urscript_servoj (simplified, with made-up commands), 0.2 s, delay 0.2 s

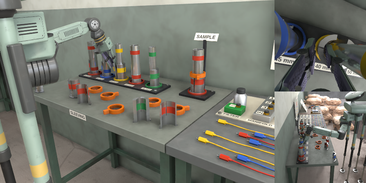R joints -75 92 79 88 88 77 149, 804 257 90, 40 -12 -91, 25 -94 23, 18. Torso joints 618. Base. Camera -152 -756 412, 71 62 -34, 65 -76 -5
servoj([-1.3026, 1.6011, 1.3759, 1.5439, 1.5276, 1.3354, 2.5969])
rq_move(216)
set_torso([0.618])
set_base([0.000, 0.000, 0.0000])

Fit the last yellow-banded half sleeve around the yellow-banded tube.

servoj([-1.3191, 1.6230, 1.3545, 1.5631, 1.5073, 1.3570, 2.5884])
rq_move(224)
set_base([0.000, 0.000, -0.0002])
